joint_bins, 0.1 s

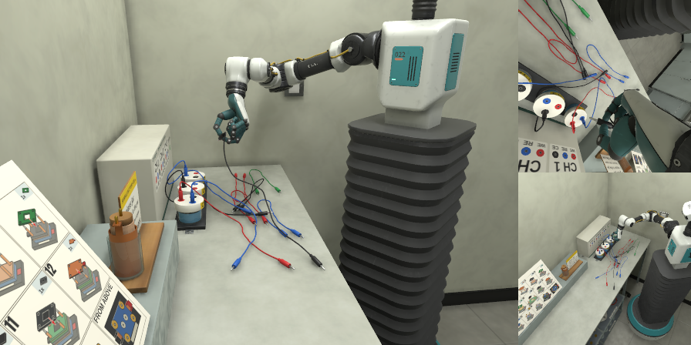R joints 1 71 125 75 -75 -111, 440 -388 240, 76 -17 -62, -40 64 -66, 1, tips 17 34 106, 19 54 109, 7 45 62, -10 43 56, -22 42 51. Torso joints 452. Base. Camera 1158 448 512, -69 -65 -33, -69 73 0

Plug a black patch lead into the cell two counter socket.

123 128 121 131 144 124 0 128 129 128 128 127 128 128 128 128 128 128 128 128 128 128 128 128 128 128
